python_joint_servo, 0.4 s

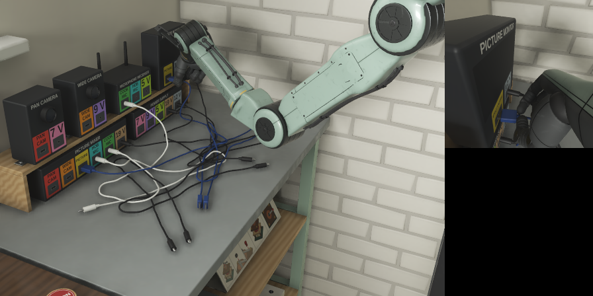R joints 20 37 83 -30 -84 80, 748 -337 120, 49 -5 -87, -11 -99 0, 0, tips 17 47 128, 24 69 132, 8 54 76, -13 52 68. Torso joints 581. Base. Camera -49 1004 707, 39 -80 -46, -89 -45 2
arm.servo_j([0.344, 0.647, 1.444, -0.519, -1.468, 1.393])
arm.gripper.move(0.000)
arm.move_thumb(0.017, 0.047, 0.128)
arm.move_index(0.024, 0.069, 0.132)
arm.move_middle(0.008, 0.054, 0.076)
arm.move_ring(-0.013, 0.052, 0.068)
torso.move(0.581)
base.move(0.000, 0.000, 0.000)

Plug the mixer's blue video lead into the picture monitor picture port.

arm.servo_j([0.299, 0.666, 1.409, -0.600, -1.502, 1.493])
arm.move_thumb(0.027, 0.073, 0.110)
arm.move_index(0.032, 0.037, 0.109)
